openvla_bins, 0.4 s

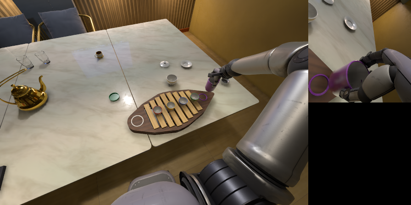R 333 -119 685, 0 58 82, 15 -81 57, 52, tips 15 6 104, 18 72 105, 3 71 105, -8 34 55. Base. Head -15 55. Camera 674, 0 -57 -82

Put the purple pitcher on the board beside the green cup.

119 153 160 135 129 123 119 128 128 128 128 128 128 128 128 128 128 128 128 128 128 128 128 128
